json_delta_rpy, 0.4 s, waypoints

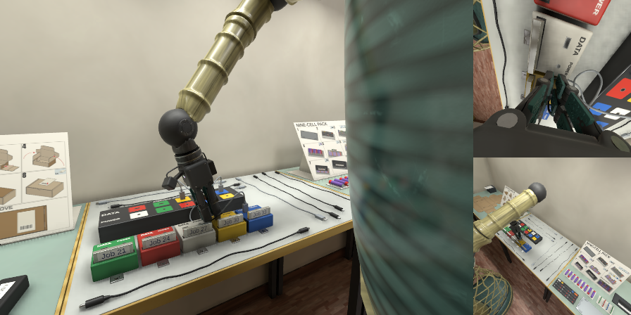R 567 -185 844, -11 -28 -96, 94 -35 -1, 8. Base. Camera 153 178 1096, 65 -74 -20, -75 -66 -2

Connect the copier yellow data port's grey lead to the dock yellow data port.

{"arm": {"position": {"x": 0.2, "y": 0.8, "z": 0.6}, "rotation": {"roll": 0.5, "pitch": 0.0, "yaw": -0.1}, "grip": 0.18}, "base": {"forward": 0.5, "left": 0.0, "turn_left": 0.0}}
